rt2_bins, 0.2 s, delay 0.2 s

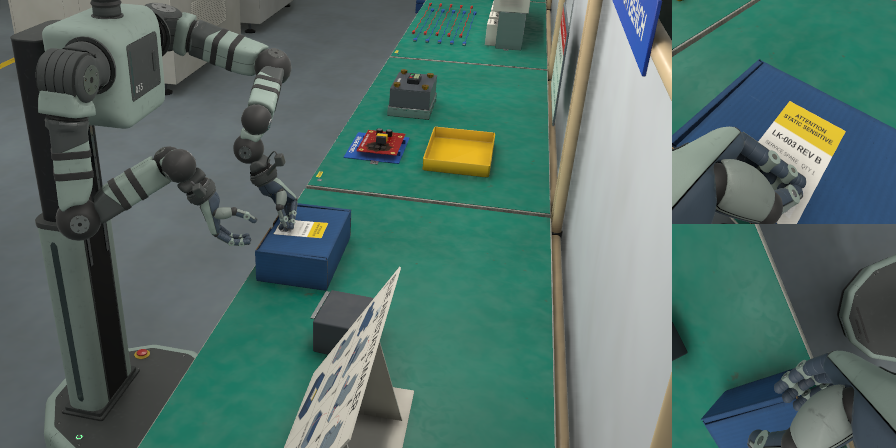R 424 -171 149, 92 25 -29, -28 -9 -96, 39, tips 13 13 104, 17 65 105, 3 65 106, -10 66 102. L 471 -27 93, 31 -61 -73, -41 -78 48, 0, tips 11 -35 102, 19 -40 105, 3 -40 105, -9 -37 99. Base. Camera 935 -1534 940, -20 86 -47, 97 24 2

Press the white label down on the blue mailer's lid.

0 128 128 128 128 128 128 131 128 128 128 128 128 128 128 128 128 128 128 128 140 132 128 128 128 128 254 128 128 128 128 128 128 128 128 128 128 128 128 128 128 128
